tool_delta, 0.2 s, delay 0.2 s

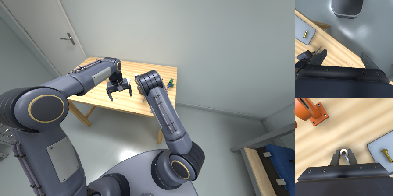R -13 669 609, 16 97 20, 78 0 -63, 25. L -167 475 421, 0 100 0, -94 0 -34, 110. Camera 697, 0 76 65, 100 0 0

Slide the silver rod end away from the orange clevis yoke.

R489499509493500524515 L500500500500500500500
